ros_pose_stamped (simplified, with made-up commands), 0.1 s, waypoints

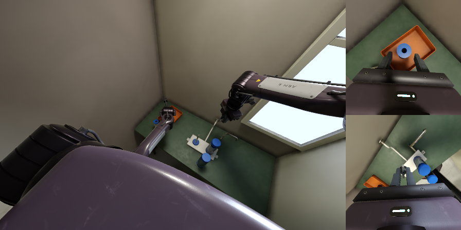R 574 -70 284, 0 0 -100, -78 -63 0, 14. L 568 305 109, 45 30 -84, 55 -83 0, 61. Base. Camera 122 33 850, 51 25 -82, 45 -89 0
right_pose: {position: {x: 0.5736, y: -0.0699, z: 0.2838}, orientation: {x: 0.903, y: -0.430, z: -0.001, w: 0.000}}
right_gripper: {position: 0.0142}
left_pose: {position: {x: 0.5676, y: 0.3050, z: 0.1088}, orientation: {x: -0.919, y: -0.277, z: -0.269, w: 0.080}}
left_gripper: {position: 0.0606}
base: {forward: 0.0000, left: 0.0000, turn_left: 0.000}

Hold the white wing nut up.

right_pose: {position: {x: 0.5737, y: -0.0705, z: 0.2841}, orientation: {x: 0.903, y: -0.430, z: -0.001, w: -0.001}}
right_gripper: {position: 0.0001}
left_pose: {position: {x: 0.5529, y: 0.3008, z: 0.1281}, orientation: {x: -0.919, y: -0.275, z: -0.272, w: 0.080}}
base: {forward: -0.0002, left: 0.0002, turn_left: 0.000}
